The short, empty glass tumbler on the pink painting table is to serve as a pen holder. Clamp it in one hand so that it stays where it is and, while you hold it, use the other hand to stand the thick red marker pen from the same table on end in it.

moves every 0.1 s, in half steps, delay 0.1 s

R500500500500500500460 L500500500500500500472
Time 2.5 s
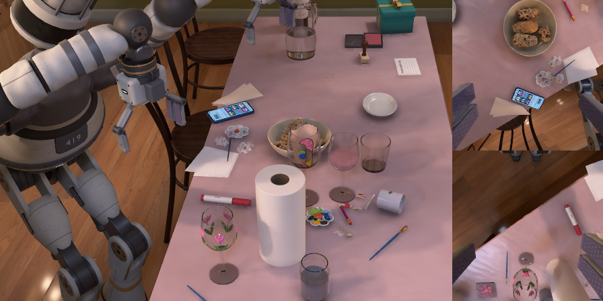C534 R453661503500600500571500570120e393622478 L518654596500600500428500430120e467616556

R505508505500498500460 L512508495498502500500
R513518516500494500460 L530522489493504496500
R524534529500490500500 L553540480486508490500
R531546539500484500460 L570554475479512486500
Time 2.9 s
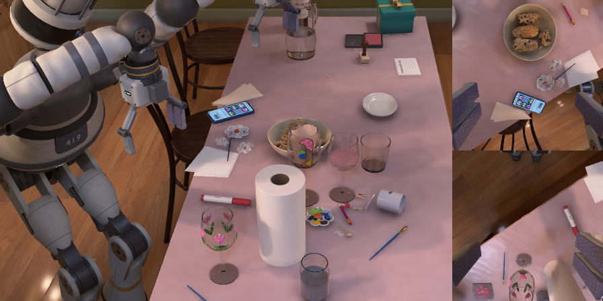C534 R455664504500600500569500572100e394622478 L522657595501600497427499432104e468616557

R536554544500480500460 L580560469475514483500e536516522
R538556545500480500465 L585564466474516481500e541520525
R536558544500480500500 L585564466472516480500e543522527
R534558544500482498500 L585564466472516480500
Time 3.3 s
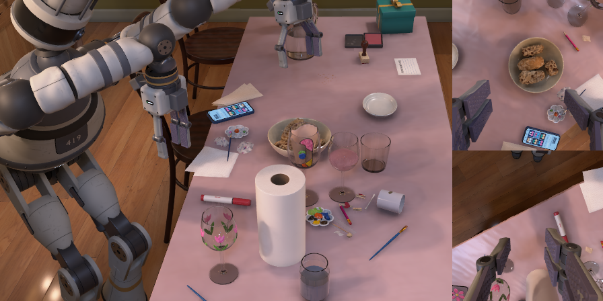C534 R462674513499600500560501580044e402627483 L537669588510597480420496440092e475619561

R535560542500480498500 L583566466472514480500
R533562540500480498500 L582566463472514480500
R532564537500480498500 L580566463470516480500e545538541
R528566536500480500500 L576564462471516478500e549544543
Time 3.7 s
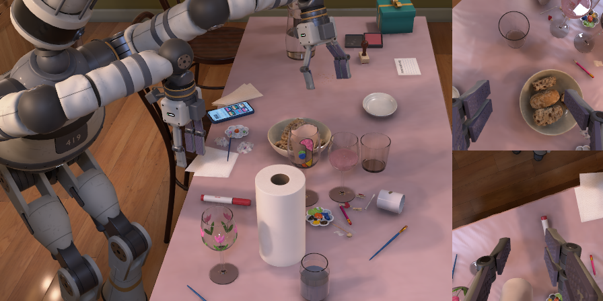C534 R469687521500600500548500588044e409633488 L554682581517590460414494450092e484624569

R527568532500480500500 L569562464471516478500e542546544
R524572529500478498500 L561560464471516478500e540548545
R519568523500480498500 L548552467472516480500e535548542
R513560516500482498500 L536544472475512483500
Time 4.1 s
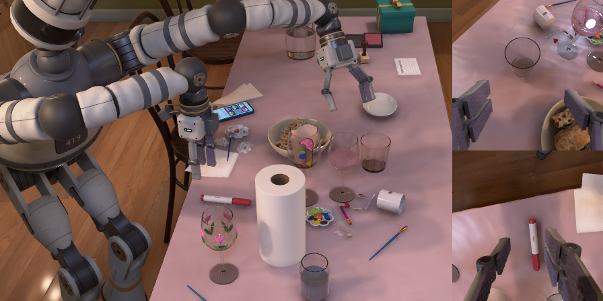C534 R474701527500600500535500594044e415641493 L566694573522578441408496462092e494634578

R506548508500486500500 L524532477479510486500
R503538505500490500500 L515526481485506488500
R501524502 L509518488492504492500
hold
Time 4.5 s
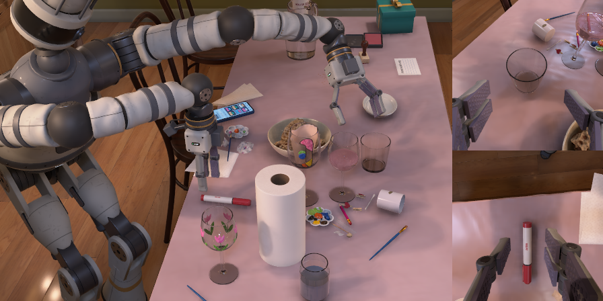C534 R475710529499600500527501596044e417647495 L571701569523568430405500468092e498641584

hold
hold
R500512500 L504516483
R500524500 L511534464
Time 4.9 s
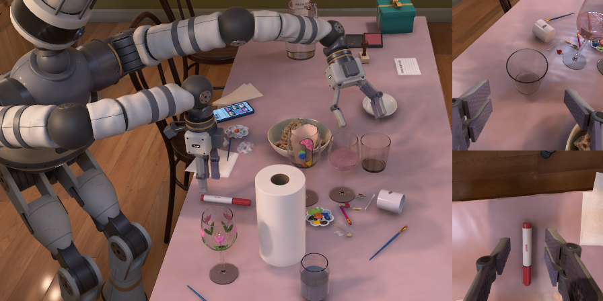C534 R475710529500600500527501596044e417648495 L571701568524567430405500468092e498642584

R499534498502498500500 L518552447
R499536498 L521556441498500500500
R499534498 L520552445
R500528500500500498500 L516542455
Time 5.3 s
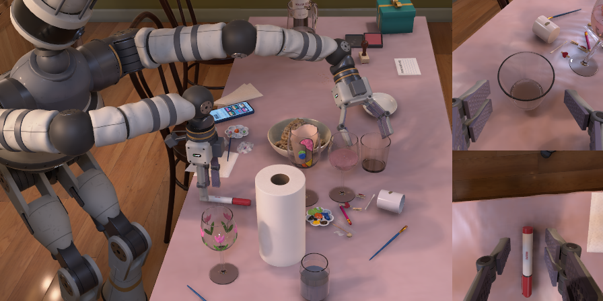C534 R475717529500600500526500597044e418651494 L575711558523567429405500469092e499649582

R500518502 L512530470
R500512500 L507520479
R500506500 L504510491500498500500
hold
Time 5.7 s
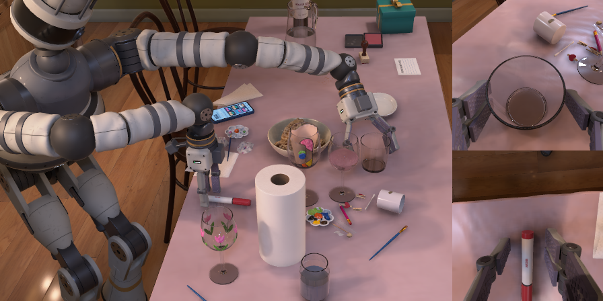C534 R475721529500600501526499597044e418653494 L576717552523567429405500468092e500656582

R500500500
hold
hold
R500500500500500500465 L500500500500500500460
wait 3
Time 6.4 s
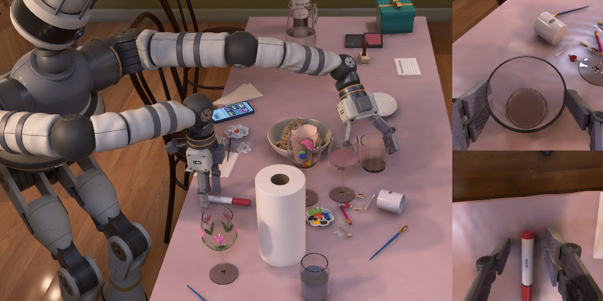C534 R475721529500600501526499597044e418653494 L577717552524567429405500468092e500656582

hold
hold
hold
hold
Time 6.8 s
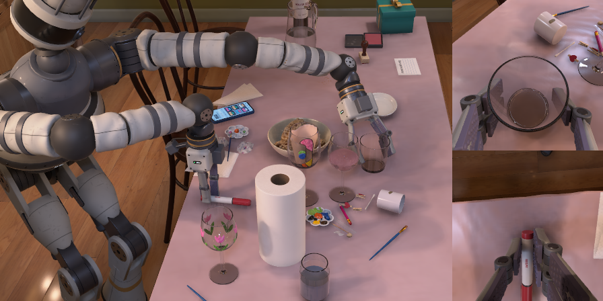C534 R475721529500600501526499597014e418653494 L577717552524567429405500468065e500656582

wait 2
R500476500502502500500 L500482500
R500450500505506503500 L500462500
R501428502515514506500 L496440499e495462488
R503424505525520508500 L492430500e488456482
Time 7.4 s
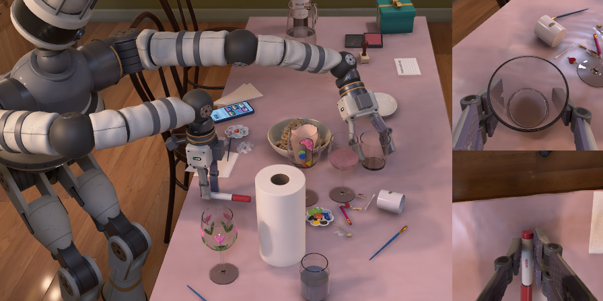C534 R475716529500600502527498596014e417651494 L577714552524567429405500468065e500654581

R505430505530524510500 L485424500500502500500
R504436507530526512500 L479424501
R506440508530528512500 L467436502500504500500
R506442508530528512500 L454452501
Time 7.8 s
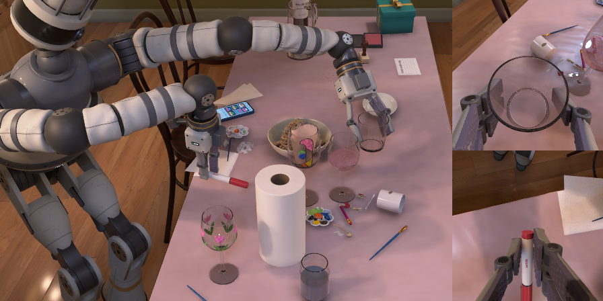C534 R476702530495598521542483589014e416649492 L574699552524567429405500468065e497643578

R508444508530526510500 L442472502500506500500
R510446511530526510500 L430484501500508502500
R512450511530528510500 L417492501500508502500e462458461
R512454511530528510500 L407494499500508502500
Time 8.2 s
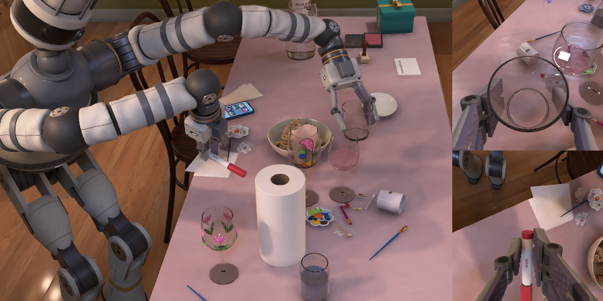C534 R478691532494591541559470575014e416648492 L563693553522566429404501471065e491632572

R512454509530526510500 L396494496500510502500
R512456509530526510500 L390494494501512502500
R514458512530526512500 L384496493501512502500e446464459
R514462512530528512500 L383496491501512502500e444484446
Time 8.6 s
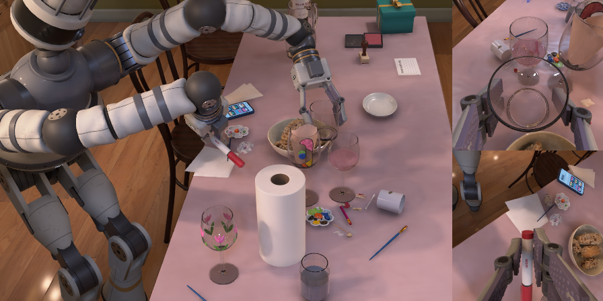C534 R480681534498580560574461555014e415649491 L544691553519566428403501475065e481623564

R515466512530526510500 L388496488500512502500e446492447
R515468512530526510500 L394496487500512502500e445488457
R515468512530528510500 L400496487500510502500e446482470
R515472512530528510500 L408500487500510502500e451486473
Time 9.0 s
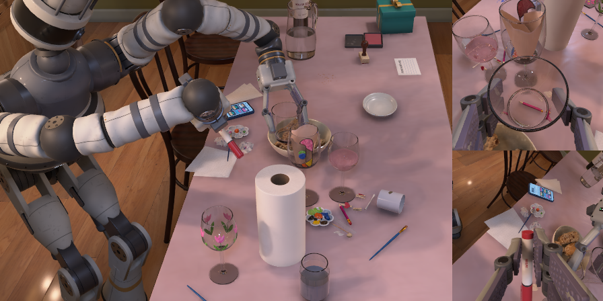C534 R483674536504566575585458532014e414651488 L522691551515566427402501481065e469619555

R516476510530526510500 L421508486500508502500
R516478510532526510500 L431520486500508502500
R516482510530526510500 L445540488
R516482510530528510500 L457554491500506502500
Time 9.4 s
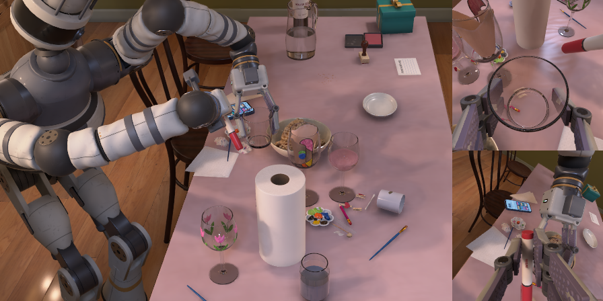C534 R486669538515549586592460507014e412656483 L506692549511566426401501486065e460617550

R516486510530528510500 L469568494e524526494
R514488510530526510500e478532472 L480572497
R514492510530526510500e478532474 L488566499502500500500
R515494508530526510500e477532476 L494554500
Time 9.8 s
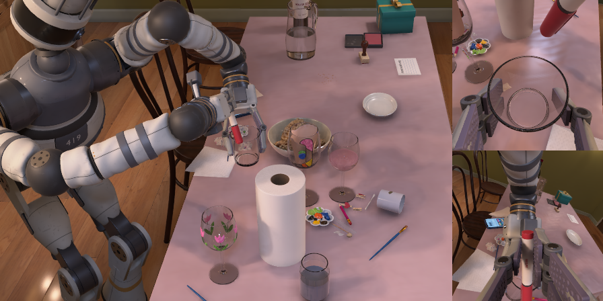C534 R489666540529532590593468481014e407662477 L499705548509566425401500488065e465623549

R513498507530526510500 L498536501
R513500507530526510500 L500520500
R511502507530526510500 L500508500
R509504504530526510500
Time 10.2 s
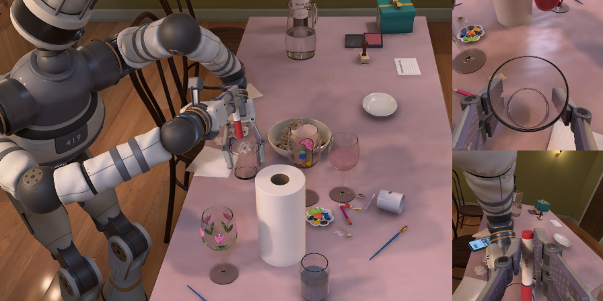C534 R492665542544516588589480459014e403669473 L498713548509567426401500488065e469628548

R507506504527524509500
R507506504523520508500e485536496
R505506503517514506500e490532499
R504508501513510505500
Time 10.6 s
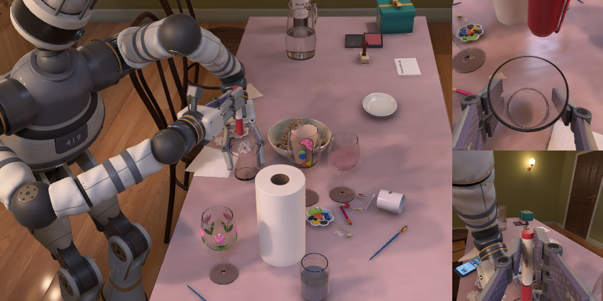C534 R494666543557503582582495443014e399676470 L498713548509567426401500488065e469629548

hold
R500502500502502500500
R500500500
hold
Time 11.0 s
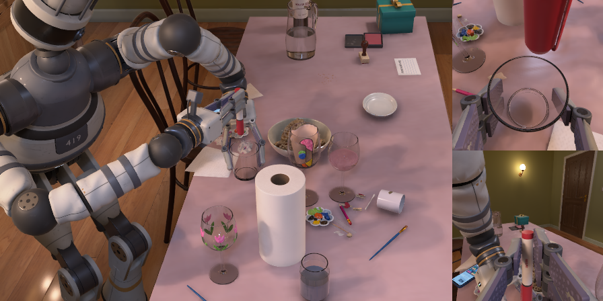C534 R494667543561500579579500439014e398679470 L498713548509567426401500488065e468629548

hold
L500502500
L500506500
L500510502
L500512502
L500512502
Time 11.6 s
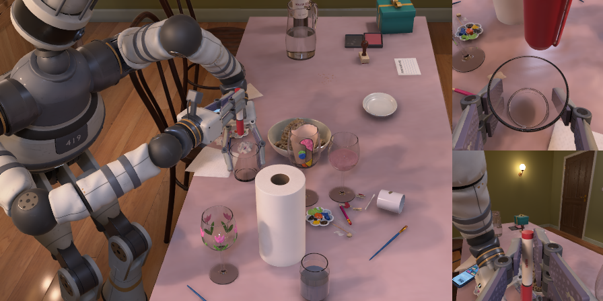C534 R494667543561500579579500439014e398679470 L498714548509567426401500488065e469629548

L500512500
L500510500
hold
hold
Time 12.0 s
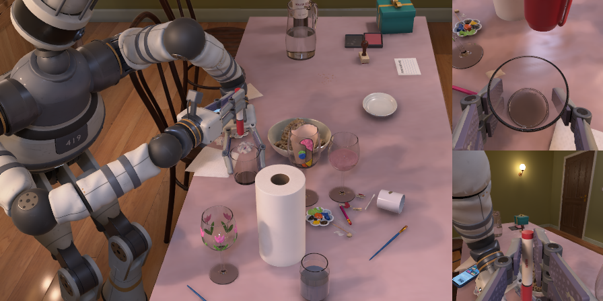C534 R494667543561500579579500439014e398679470 L498717548509567426401500488065e471631548

L500500500
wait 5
R500522500
R500548500
R500570500
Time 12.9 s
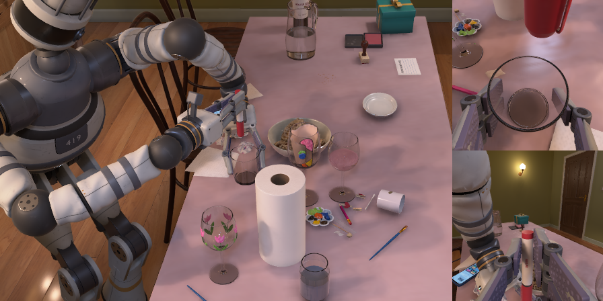C534 R494670543561500579579500439014e398680471 L498717548509567426401500488065e471631548

R500580500
R498584500
R498584500
R500574500
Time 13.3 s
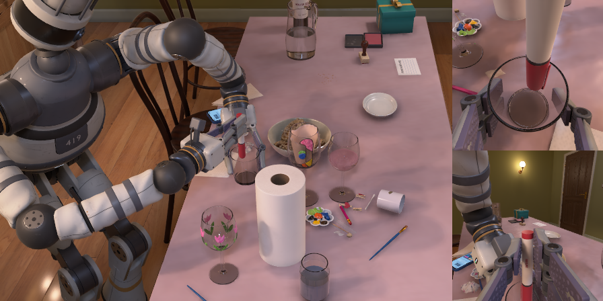C534 R494686543561500579579500439014e396691474 L498717548509567426401500488065e471631548

R500564500
R500550500498502501500
R500536500
R500522500e499506504
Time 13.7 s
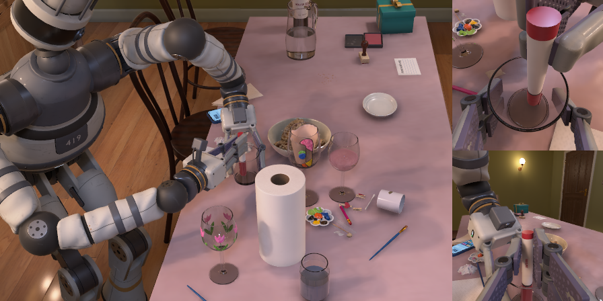C534 R494698543562500579579500438014e394700479 L498717548509567426401500488065e471631548

R500514500e500504502
Re500502502
hold
R500502500500500500500
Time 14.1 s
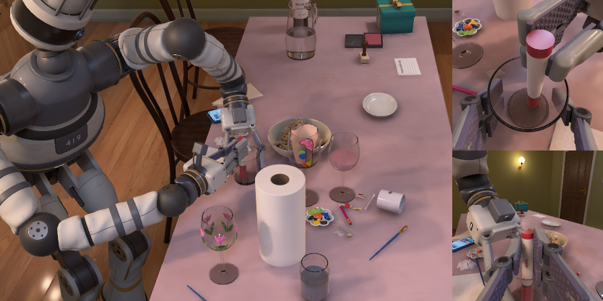C534 R494700543562500579579500438014e393701480 L498717548509567426401500488065e471631548

hold
hold
R502502500500500500525
hold
hold
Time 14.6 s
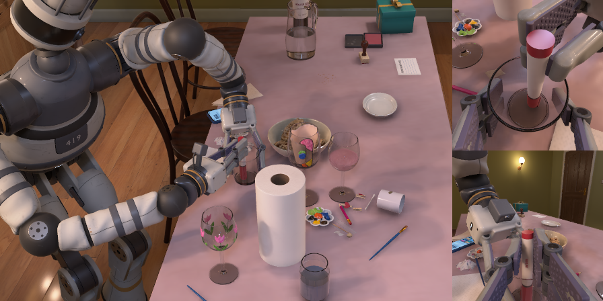C534 R494700543562500579579500438014e393702480 L498717548509567426401500488065e471631548

hold
hold
hold
hold
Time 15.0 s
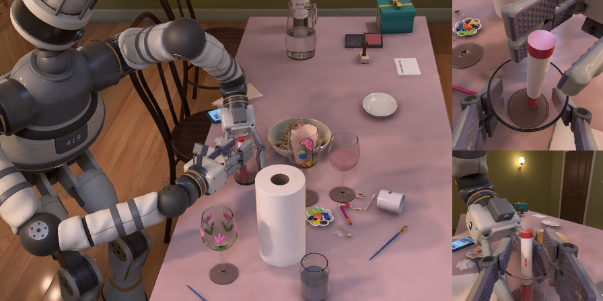C534 R494700543562500579579500438039e393702480 L498717548509567426401500488065e471631548

hold
R492498490
R485496480
R474492464
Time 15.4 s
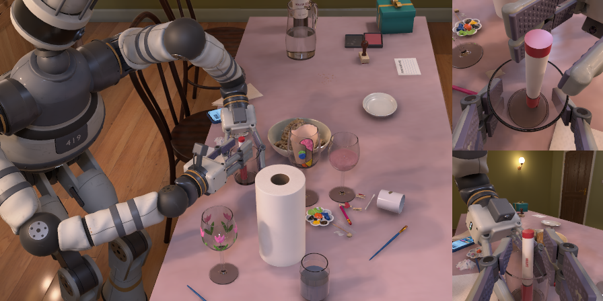C534 R494700543562500579579500438039e393702480 L498717548509567426401500488065e471631548

R466484456e465490460
R457470443e457480450
R452458438
R459454444
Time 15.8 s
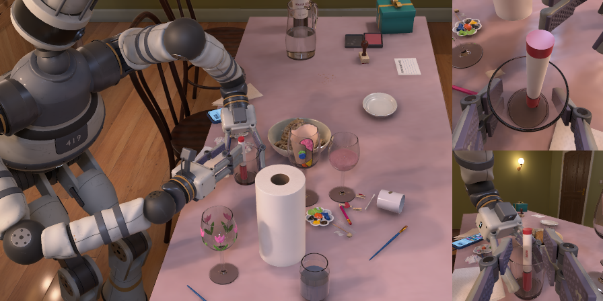C534 R487697534562500578578500438039e386700472 L498717548509567426401500488065e471631548

R467460459
R483472477
R494488492
hold
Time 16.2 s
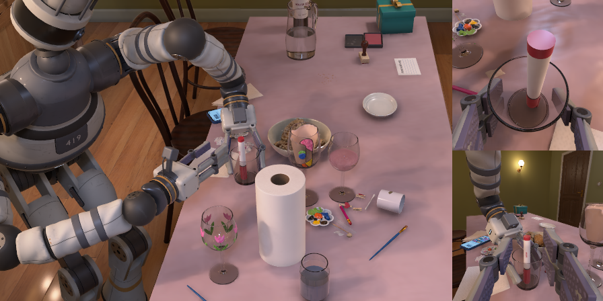C534 R480689525562500578578500438039e379695465 L498717548509567426401500488065e471631548

R500500500
hold
L500490500
L500472500
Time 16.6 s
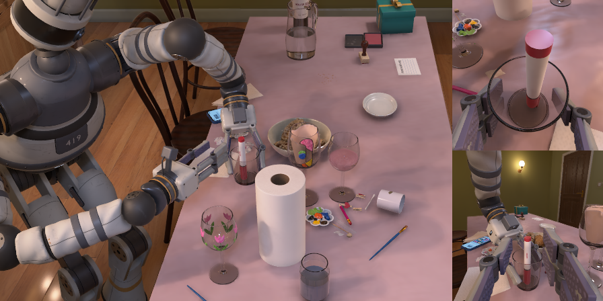C534 R480689525562500579579500438039e379695465 L498717548509567426401500488065e471631548

L502450500
L504434501
L510428502
L516426502e466458510
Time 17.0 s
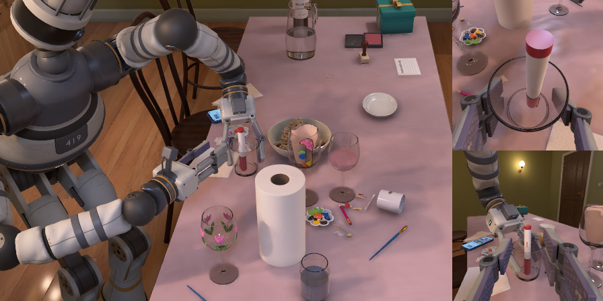C534 R480689525562500579579500438039e379696465 L498708548509567426401500488065e466625549

L528432505e477466511
L538446506500498500500
L551462509498496500500
L563478512498494500500
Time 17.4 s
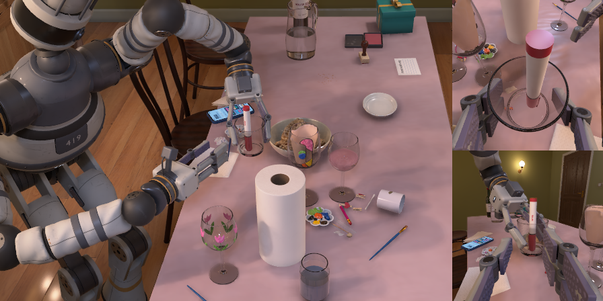C534 R480689525562500579579500438039e379696465 L503695549509567426401500488065e461617551

L575490513498492500500
L587494514500492498500e544516522
L598496513500492498500e550522523
L606496513500490498500e553526528
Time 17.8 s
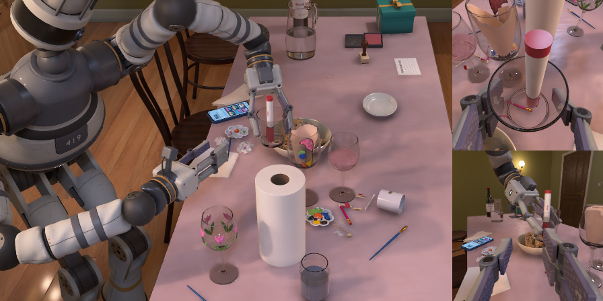C534 R480689525562500579579500438039e379695465 L518692551511567426401499484065e468618556

L611496512499488498500
L613494510499488498500
L614494507499490498500
L611496504500490498500
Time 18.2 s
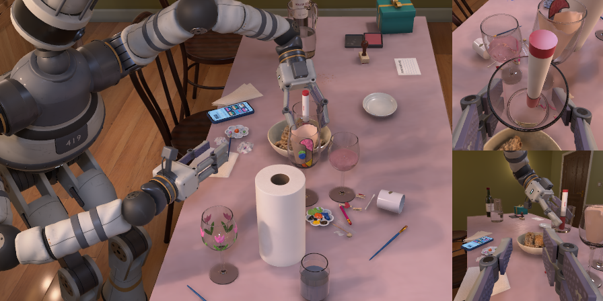C534 R480689525562500578578500438039e379695465 L539691553515567427402499479065e479623562

L603496500499488498500e545542534
L596494498499488496500e543542534
L585502499e539546535
L575512497499492498500
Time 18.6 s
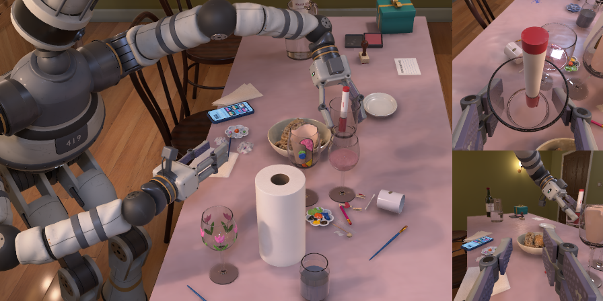C534 R480689525562500578578500438039e379695465 L560690553519567429404499473065e489631570

L561532497
L549546496499494498500
L537562499
L525570498499496498500
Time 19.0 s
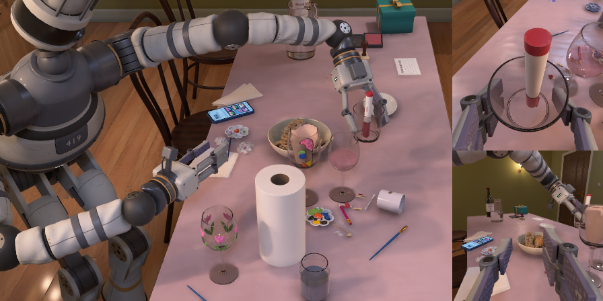C534 R480689525562500578578500438039e379696465 L573696552522567429405499470065e496642577

L515570500
L508562500
L504548499
L502532500
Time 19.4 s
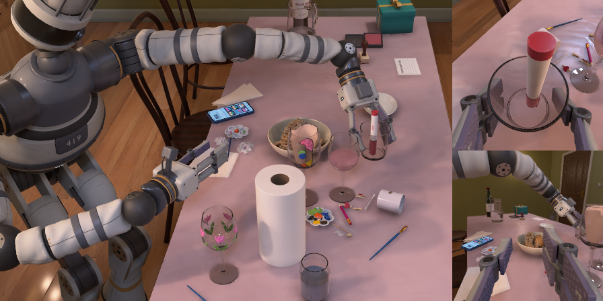C534 R480689525562500579579500438039e379696465 L576709552523567429405500469065e499652580

L500516500
hold
hold
hold
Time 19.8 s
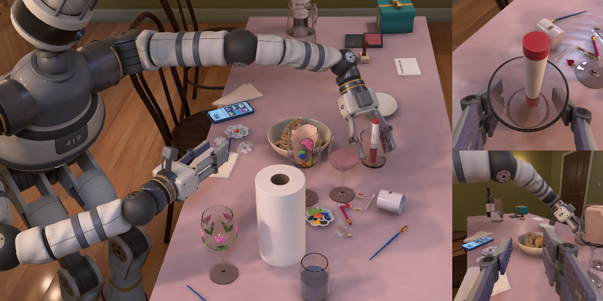C534 R480689525562500579579500438039e379696465 L577713552524566429405500468065e500654581

L498500500
L498506500
L498510500
L500512500
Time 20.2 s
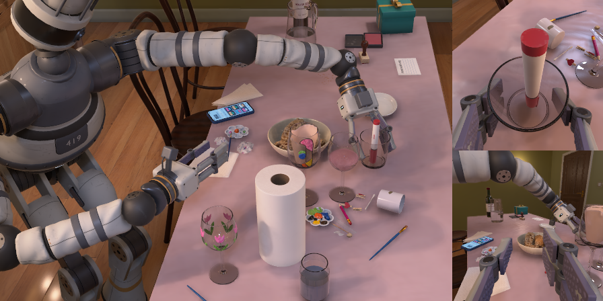C534 R480689525562500579579500438039e379696465 L576714552524567429405500468065e500655581

L500512500
L500512500
L500508500500498500500
L500504500
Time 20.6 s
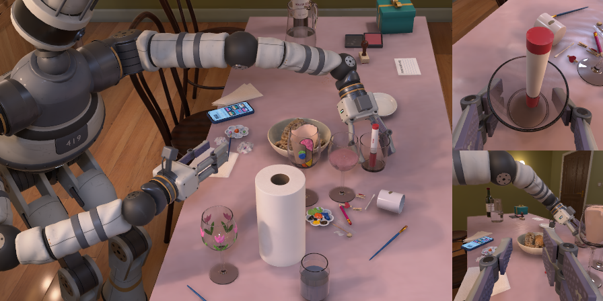C534 R480689525562500579579500438039e379696465 L577716551524567429405500468065e500656581

hold
hold
L500502500500500500526
hold
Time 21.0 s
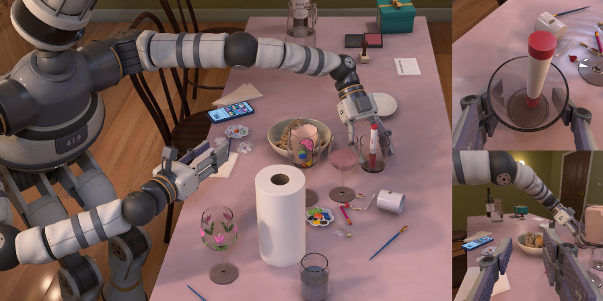C534 R480689525562500579579500438039e379696465 L576717551524566429405500467065e500656581

hold
hold
hold
hold
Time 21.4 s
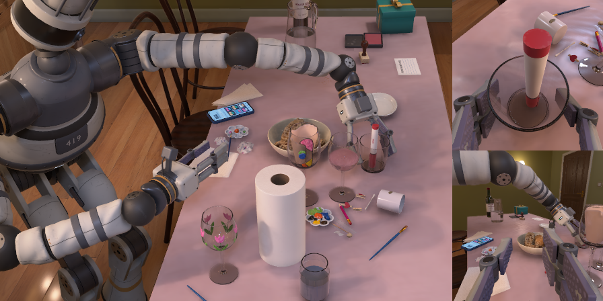C534 R480689525562500579579500438039e379696465 L576717552524567429405500467084e500656581

hold
hold
hold
hold
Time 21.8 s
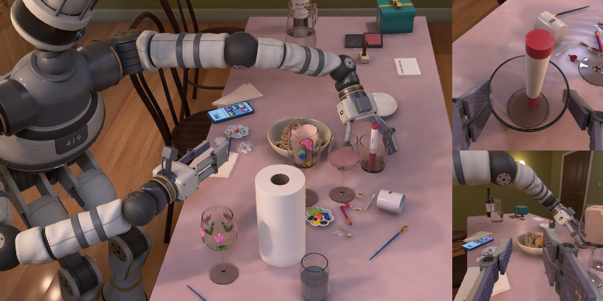C534 R480689525562500579579500438039e379696465 L576717551524566429405500467091e500656581

hold
hold
L493482519e498488493
L486462540
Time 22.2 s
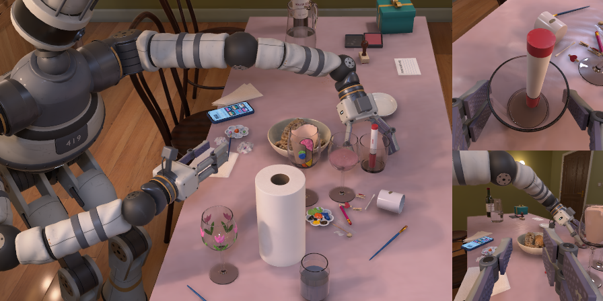C534 R480689525562500579579500438039e379696465 L576717551524566429405500467091e500656581

L478440560
L474434570
L475436566
L480450553
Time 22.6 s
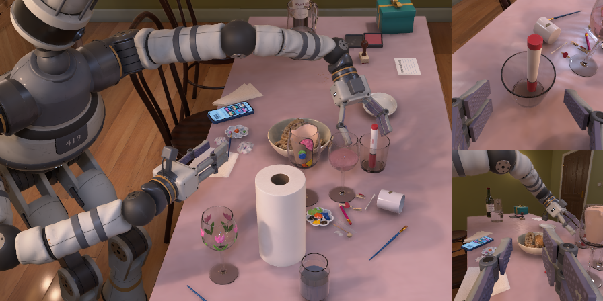C534 R480689525562500579579500438039e379696465 L573707562525566429406500467091e499647581

L490472532
hold
L500498502
hold
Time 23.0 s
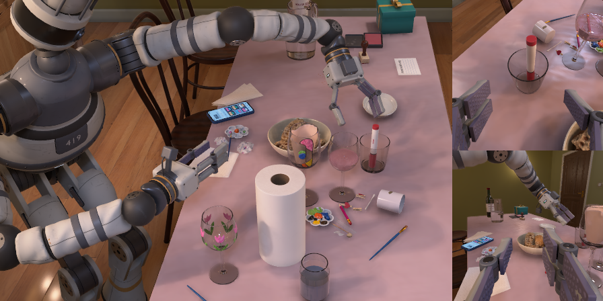C534 R480689525562500579579500438039e379696465 L570700569525566429406500467091e498641583

hold
hold
hold
hold
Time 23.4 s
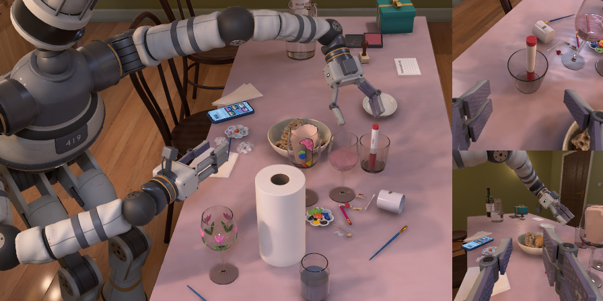C534 R480689525562500579579500438039e379696465 L570700569524566429405500467091e498641583

hold
hold
hold
hold
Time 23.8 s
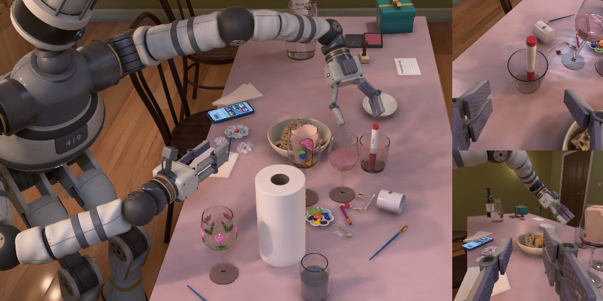C534 R480689525562500579579500438039e379696465 L570700569524566429405500467091e498641583

hold
hold
hold
hold
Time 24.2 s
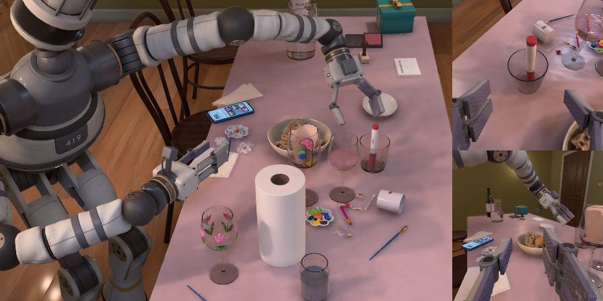C534 R480689525562500579579500438039e379696465 L570700569524566429405500467091e498641583

hold
hold
hold
hold
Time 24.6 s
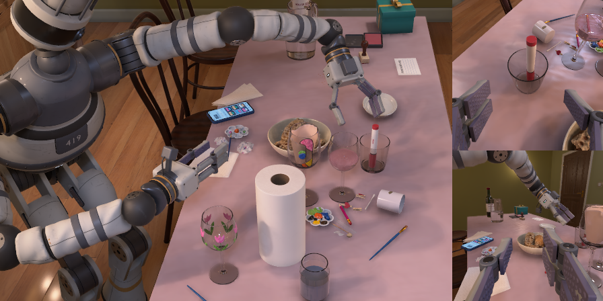C534 R480689525562500579579500438039e379696465 L570700569524566429405500467091e498641583

done
